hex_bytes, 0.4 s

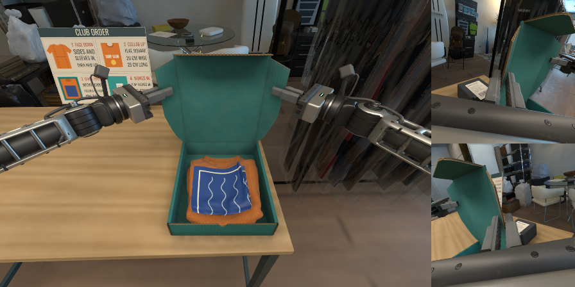R 169 238 480, -77 -2 64, 64 -2 77, 10. L -134 239 481, 75 -2 66, 66 2 -75, 10. Base. Head 0 42. Camera 1306, 0 67 74, 100 0 0

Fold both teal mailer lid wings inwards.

7F778880D54D7F3810EB280287D80DAA97FB81CEB4800800800800800
